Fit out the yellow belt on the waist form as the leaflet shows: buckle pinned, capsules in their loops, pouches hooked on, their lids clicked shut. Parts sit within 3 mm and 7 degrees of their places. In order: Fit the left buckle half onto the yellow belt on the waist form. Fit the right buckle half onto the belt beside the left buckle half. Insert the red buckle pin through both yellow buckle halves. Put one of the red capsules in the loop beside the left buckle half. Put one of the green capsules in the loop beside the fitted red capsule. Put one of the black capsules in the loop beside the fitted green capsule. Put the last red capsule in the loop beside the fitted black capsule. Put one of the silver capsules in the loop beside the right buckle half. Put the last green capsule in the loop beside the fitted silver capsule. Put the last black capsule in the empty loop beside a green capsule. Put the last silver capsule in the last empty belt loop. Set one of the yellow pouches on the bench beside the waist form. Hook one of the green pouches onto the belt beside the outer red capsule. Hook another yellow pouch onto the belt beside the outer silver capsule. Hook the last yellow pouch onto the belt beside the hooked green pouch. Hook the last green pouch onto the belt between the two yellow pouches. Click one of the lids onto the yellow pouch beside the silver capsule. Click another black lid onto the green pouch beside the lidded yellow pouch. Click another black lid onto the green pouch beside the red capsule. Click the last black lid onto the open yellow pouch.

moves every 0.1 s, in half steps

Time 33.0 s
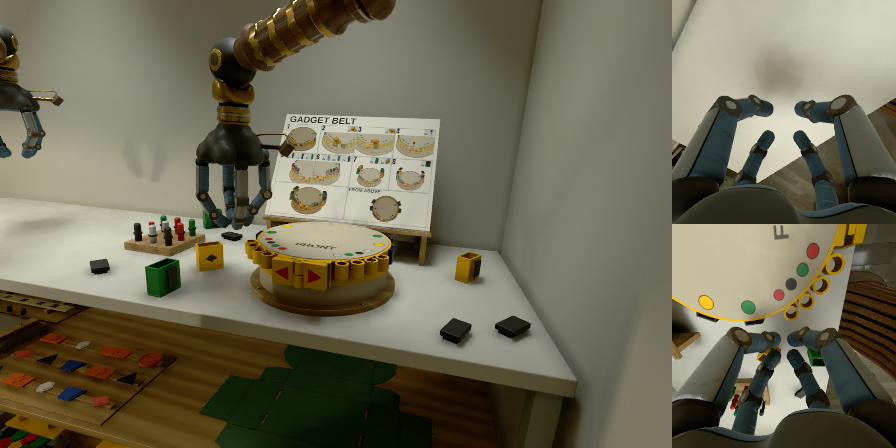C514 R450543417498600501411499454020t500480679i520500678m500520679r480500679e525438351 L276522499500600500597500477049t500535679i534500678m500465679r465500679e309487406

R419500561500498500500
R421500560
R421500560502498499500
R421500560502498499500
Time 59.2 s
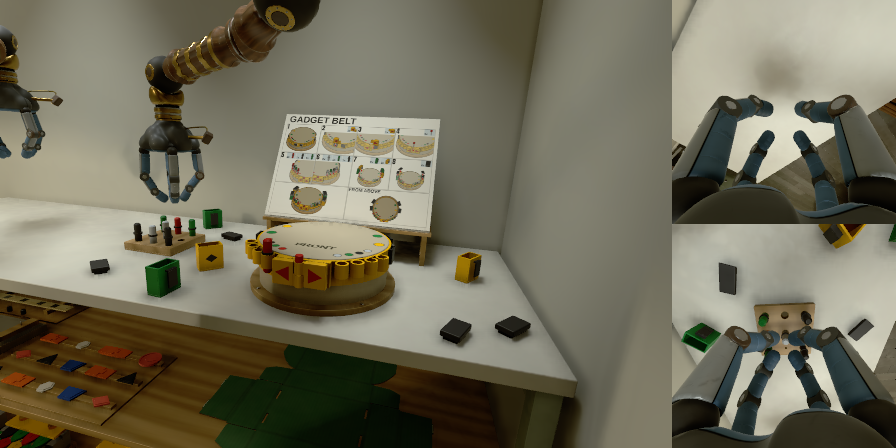C514 R396543469501600499411500454025t500478679i522500679m500522679r478500679e476447404 L275522499500600500597500477049t500535679i534500678m500465679r465500679e309487406

R436508564502492501500
R443512558504492501500
R458516544504494501500
R475518529502496501500
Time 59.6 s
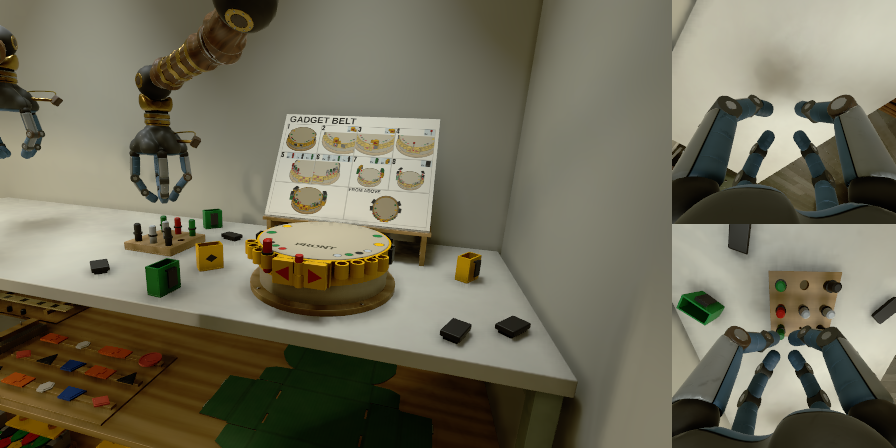C514 R384546481501600498414500449025t500478679i522500679m500522679r478500679e458446412 L275522499500600500597500477049t500535679i534500678m500465679r465500679e309487406

R490516515
R499510504
R504504499
hold
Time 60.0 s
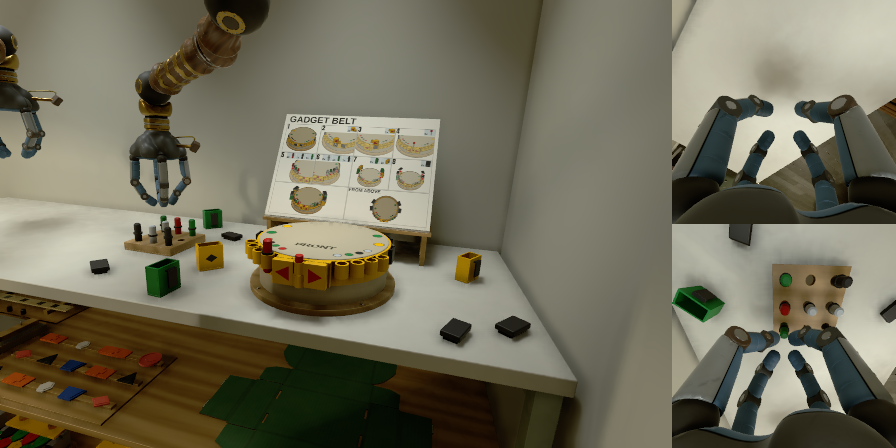C514 R383548483500600499414500449025t500478679i522500679m500522679r478500679e454447413 L276522499500600500597500477049t500535679i534500678m500465679r465500679e309487406

R501498498502500499500
hold
R501498498
hold
hold
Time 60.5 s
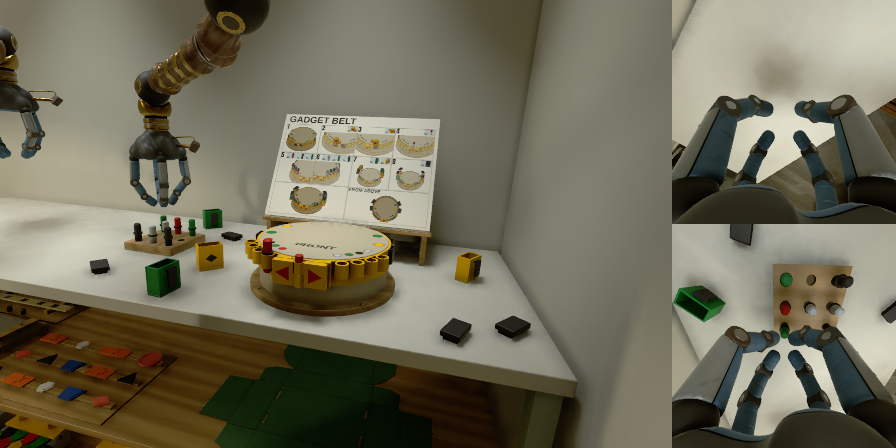C514 R383548483501600500414500449025t500478679i522500679m500522679r478500679e454447413 L275522499500600500597500477049t500535679i534500678m500465679r465500679e309487406

hold
R503498497
R505498497
hold
hold
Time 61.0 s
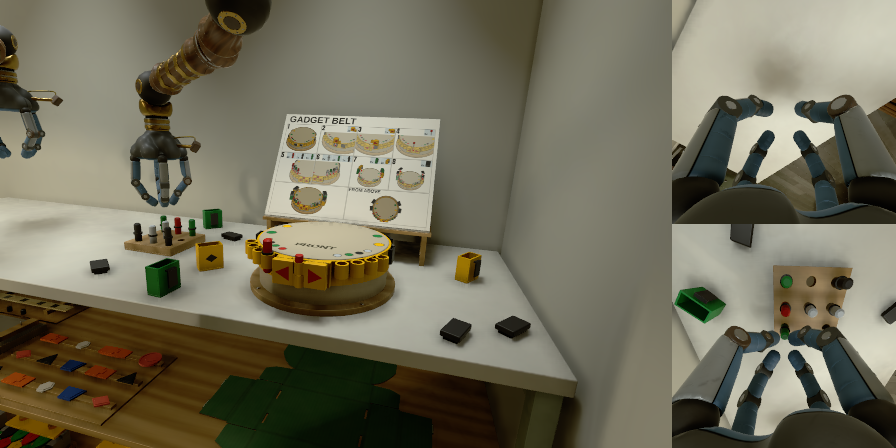C514 R384548483501600500414500449025t500478679i522500679m500522679r478500679e455447413 L275522499500600500597500477049t500535679i534500678m500465679r465500679e309487406

hold
R501504496
R499510496
R499520496
R501526498e484506500
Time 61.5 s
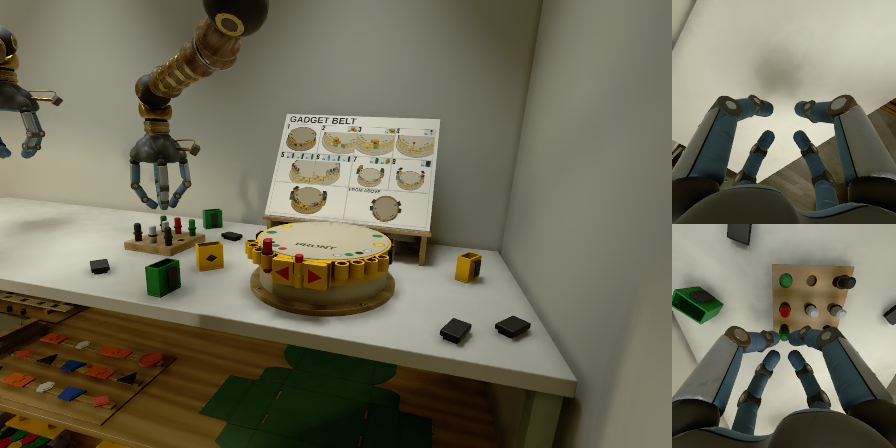C514 R383551483501600500414500449025t500478679i522500679m500522679r478500679e453448412 L275522499500600500597500477049t500535679i534500678m500465679r465500679e309487406

R501530496e483506498
R499530498502500501500
R501526496
R503520495t500503500i498500500m500497500r502500500
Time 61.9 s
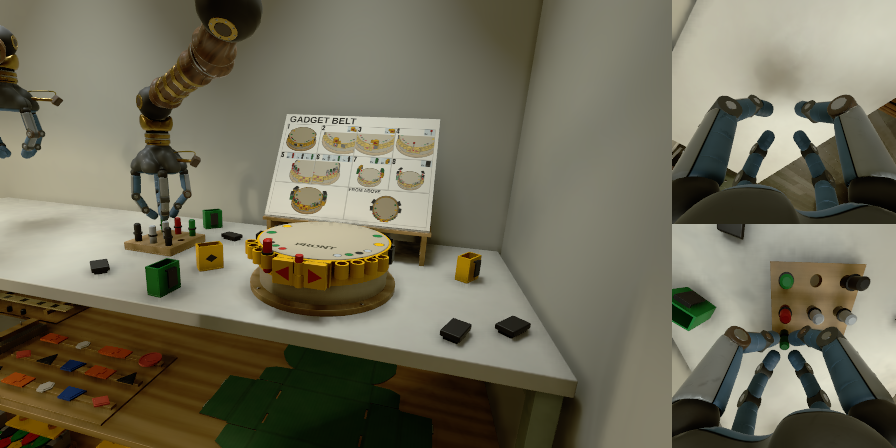C514 R383558483500600500414500449025t500478679i522500679m500522679r478500679e451450411 L275522499500600500597500477049t500535679i534500678m500465679r465500679e309487406

R501514498t500506500i496500500m500495500r504500500
R501508498i496500500m500495500r505500500
Rt500506500i495500500m500495500r505500500
Rt500506500i495500500m500495500r505500500
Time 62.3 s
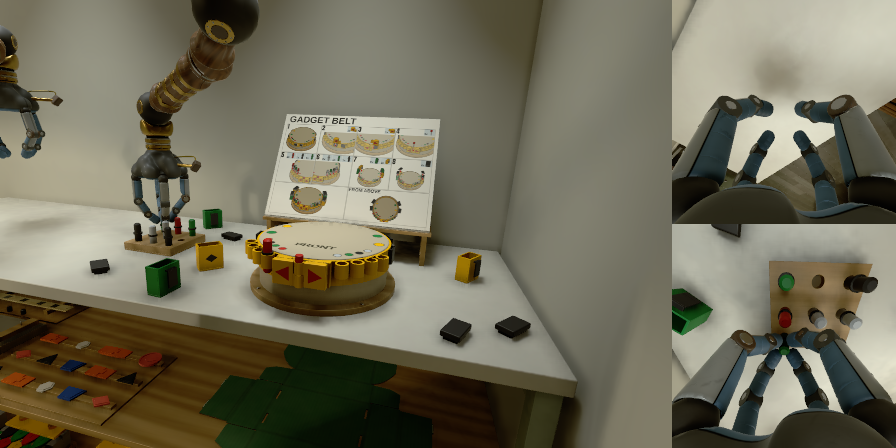C514 R383560483500600500414500449014t500484679i518500679m500518679r482500679e450451411 L275522499500600500597500477049t500535679i534500678m500465679r465500679e309487406

Rt500501500i495500500m500499500r505500500
Rt500500499i497500500r500500499
R501498498t500507496i494500496m500491495r507500496
R501488498t500512494i487500492m500484491r514500492
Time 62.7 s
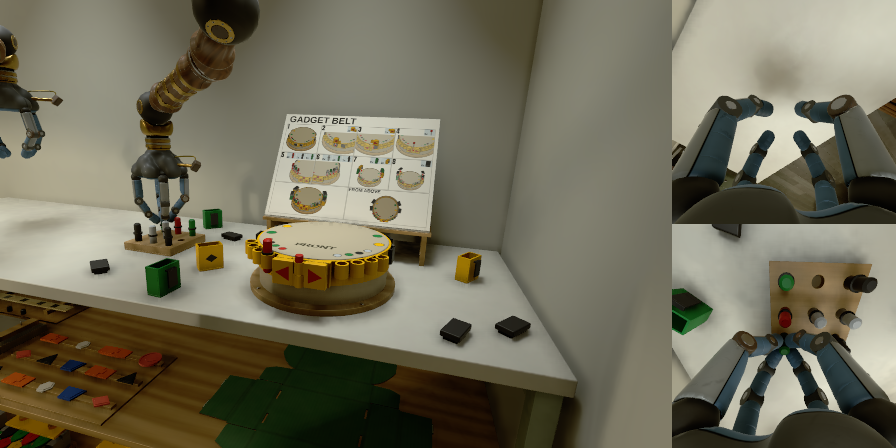C514 R383560483500600500414500449012t500485679i515500679m500517680r483500679e450451411 L275522499500600500597500477049t500535679i534500678m500465679r465500679e309487406

R501474496t500515492i483500489m500479488r519500489
R506452492
R513438486t500513493e533476506
R528440472498504501500m500481489e549478499
